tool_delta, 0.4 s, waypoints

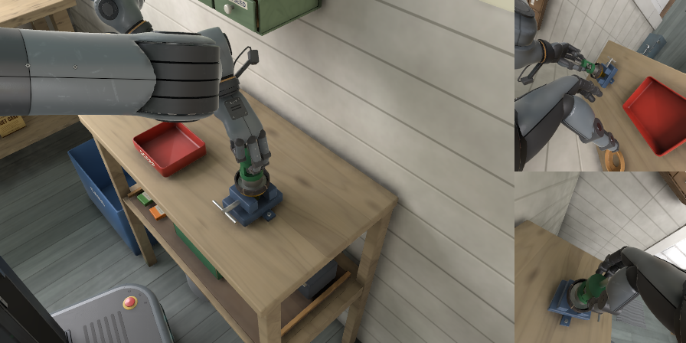R -41 635 643, 0 100 0, 49 0 -87, 46, tips 17 15 124, 26 78 125, 6 77 124, -13 40 66. L -216 620 845, 27 94 20, -59 0 81, 88, tips 17 5 124, 28 -99 125, 6 -99 125, -13 -40 67. Base. Camera 788, -3 73 69, 100 4 0

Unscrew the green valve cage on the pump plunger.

R500500500500500434481t502529493i499486498m500488496r500500497 L500500500500500500499t500500500i500501500m500500500r500500500 B500500500
